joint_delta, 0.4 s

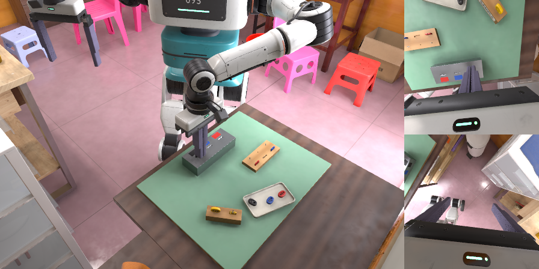R joints -24 129 40 108 -53 87 -141, 390 -297 270, 0 0 -100, 0 -100 0, 128. L joints 102 21 -110 84 -77 76 -63, 504 90 77, 0 0 -100, 83 -55 0, 1. Torso joints 303. Base. Camera 1078 211 728, -70 -14 -70, -19 98 0

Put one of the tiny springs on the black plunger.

R499500500499500500500500 L497499499499498497505502
